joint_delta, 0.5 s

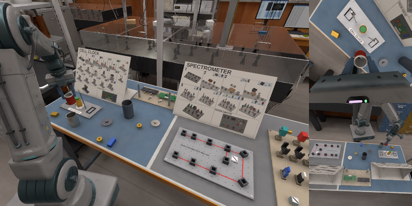R joints -13 13 20 107 -5 60 -3, 444 219 160, -1 0 -100, 61 -80 0, 40. Torso joints 494. Base. Camera -78 -333 595, 77 16 -62, 19 -98 -1

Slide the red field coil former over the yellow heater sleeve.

R471634488322461546516494 B500500500
